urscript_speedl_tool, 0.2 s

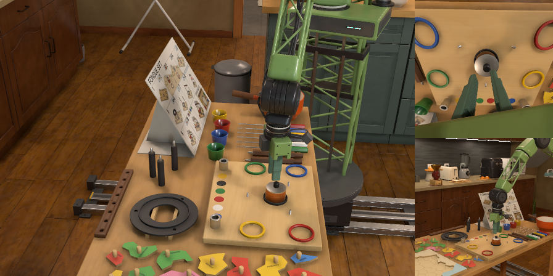R 185 794 1207, -1 100 0, 16 0 -99, 26. Base. Camera 885, 0 49 87, 100 0 0

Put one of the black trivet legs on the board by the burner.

speedl(in_tool([-0.152, -0.135, -0.025, 0.00, 0.00, 0.00]), a=5)
rq_move(156)
set_base([0.000, 0.000, 0.00])
